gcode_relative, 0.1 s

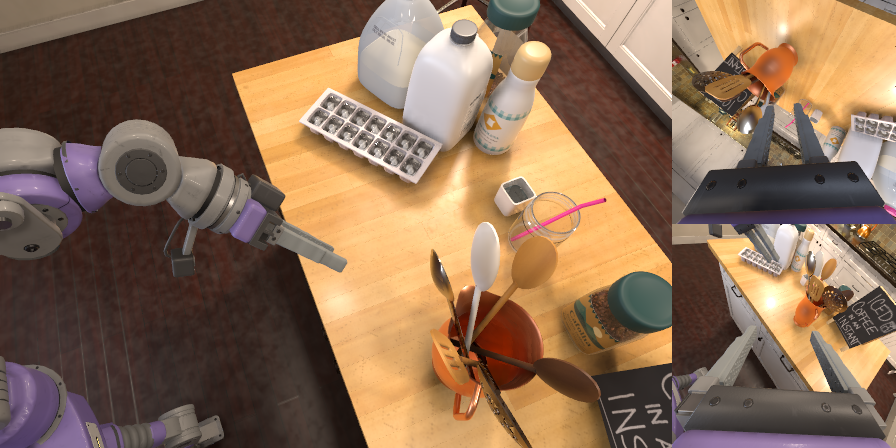R 364 -172 384, 62 54 -58, 75 -63 21, 80. L 555 108 294, 63 -38 -68, -16 79 -59, 28. Camera 503 -85 791, 14 42 -90, 94 -35 -2

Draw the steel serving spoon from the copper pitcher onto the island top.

T2 G91 G1 X9.2 Y-10.1 Z-0.2 A2.5 B-2.4 C-1.9 S28.0
